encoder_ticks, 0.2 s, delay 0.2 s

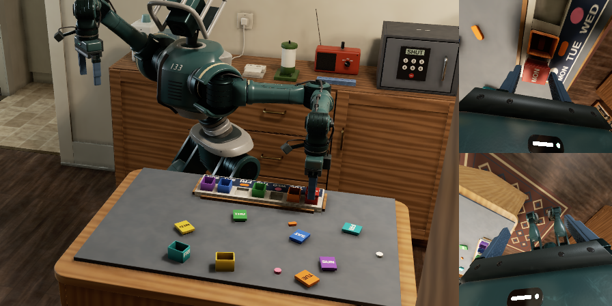R joints 132 4 -100 71 -48 98 -114, 415 31 296, 0 0 -100, 0 -100 0, 110. L joints 89 146 -85 100 91 -94 -91, -2 651 64, -1 1 -100, -71 -71 0, 56. Torso joints 303. Base. Camera 1060 1808 905, -50 -75 -43, -84 54 3
3553,2097,909,2859,1500,3163,753,110,3062,3705,1083,3182,3082,976,1013,56,303,0,0,2048

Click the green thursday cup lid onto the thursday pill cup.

3553,2098,909,2859,1500,3163,753,110,3039,3686,1127,3192,3106,949,1057,60,303,0,0,2048
